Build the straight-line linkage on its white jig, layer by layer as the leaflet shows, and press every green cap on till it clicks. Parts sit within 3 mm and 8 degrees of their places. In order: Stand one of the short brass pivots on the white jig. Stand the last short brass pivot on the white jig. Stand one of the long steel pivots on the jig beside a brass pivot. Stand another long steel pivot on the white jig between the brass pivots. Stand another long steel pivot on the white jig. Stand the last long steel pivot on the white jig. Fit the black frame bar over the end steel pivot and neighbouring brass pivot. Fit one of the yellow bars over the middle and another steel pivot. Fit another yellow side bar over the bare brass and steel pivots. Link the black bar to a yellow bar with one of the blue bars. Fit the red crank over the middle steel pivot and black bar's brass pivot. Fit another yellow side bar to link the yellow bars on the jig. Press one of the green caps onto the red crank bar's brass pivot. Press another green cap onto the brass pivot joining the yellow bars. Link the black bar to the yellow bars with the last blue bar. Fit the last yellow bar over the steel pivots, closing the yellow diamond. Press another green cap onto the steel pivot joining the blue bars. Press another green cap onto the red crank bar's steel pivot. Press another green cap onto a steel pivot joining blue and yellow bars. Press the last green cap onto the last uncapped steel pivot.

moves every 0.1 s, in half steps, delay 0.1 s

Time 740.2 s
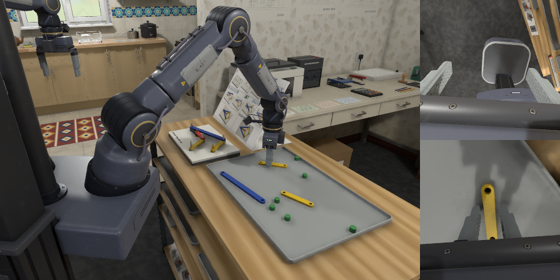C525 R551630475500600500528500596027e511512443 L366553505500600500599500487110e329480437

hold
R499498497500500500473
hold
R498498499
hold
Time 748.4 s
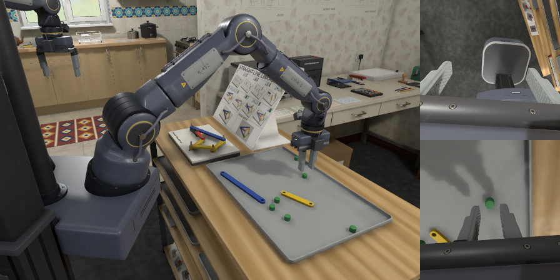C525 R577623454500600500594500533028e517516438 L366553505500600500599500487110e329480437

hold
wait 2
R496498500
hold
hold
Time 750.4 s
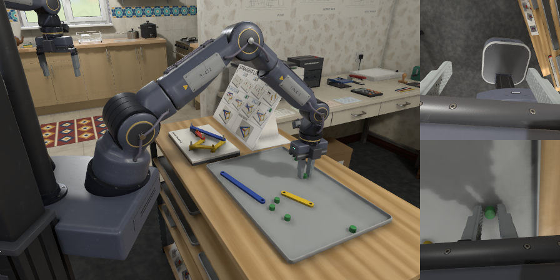C525 R577630454500600500594500533015e519520440 L366553505500600500599500487110e329480437

hold
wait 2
R499482497
R496464499
R486440508500504500500
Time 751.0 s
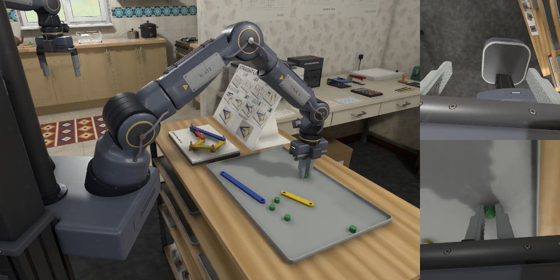C525 R577629454500600500594500533015e519519440 L366553505500600500599500487110e329480437

R473422520500506500500
R453428538500506500500
R432448553500508500500
R422470562498508499500
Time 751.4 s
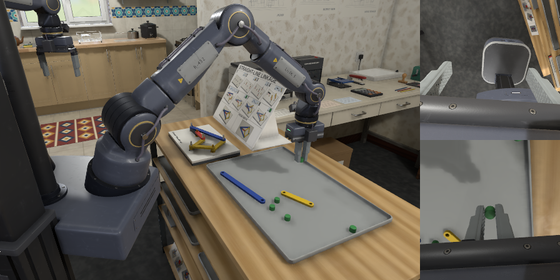C525 R569614460500600501596500529015e508506440 L366553504500600500599500487110e329480437

R419486565499508502500
R416494568499508502500
R418496567500508500500
R416498566500508500500
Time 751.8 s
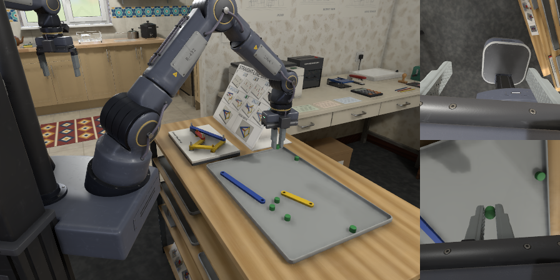C525 R554611473500600500597500523015e501502444 L366553505500600500599500487110e329480437

R416498568502510501500e455490534
R416498568502508501500
R415498570500508500500
R416500566500508500500
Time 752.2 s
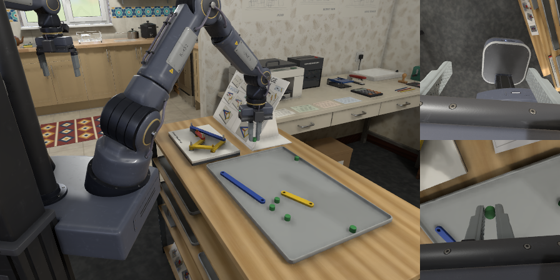C525 R535611488500600501599500517015e491499450 L366553505500600500599500487110e329480437

R416498568500508500500
R416498568499508502500
R418498567501508503500
R418498569502508501500
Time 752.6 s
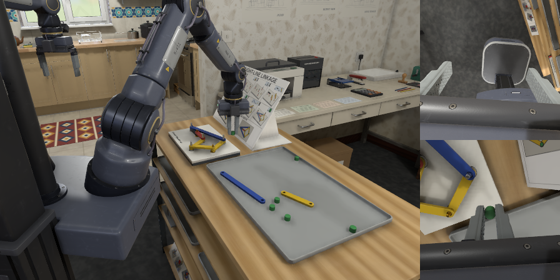C525 R517611503500600500599500511015e481499457 L366553505500600500599500487110e329480437

R418498567500508500500
R416498568500508500500
R418500567502508501500
R425502561502508501500e450522536
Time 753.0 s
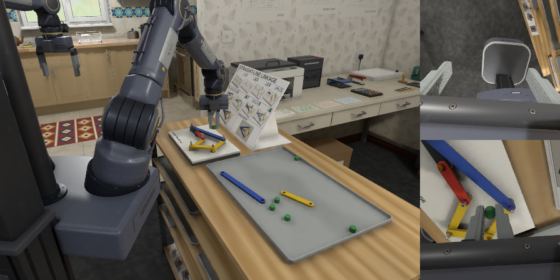C525 R499611518500600500600500504015e471501464 L366553505500600500599500487110e329480437

R437504551500508500500e453522533
R453506538e469520525
R472510521
R487510510502502501500
